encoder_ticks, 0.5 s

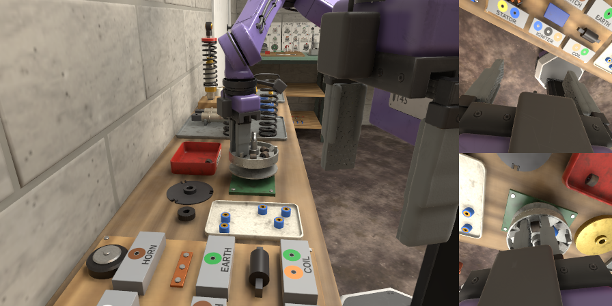R joints 131 33 47 112 -42 -76 67, 452 -135 87, 0 0 -100, 25 -97 0, 18. L joints 155 60 40 106 -23 -114 71, 451 329 241, 0 1 -100, 0 -100 -1, 94. Torso joints 604. Base. Camera 592 517 352, -16 -91 -38, -98 18 -1
3537,2426,2586,3327,1574,1189,2808,18,3816,2732,2502,3252,1784,747,2852,94,604,0,0,2048

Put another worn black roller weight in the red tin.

3535,2427,2584,3332,1567,1195,2805,8,3816,2732,2502,3252,1784,747,2852,94,604,0,0,2048
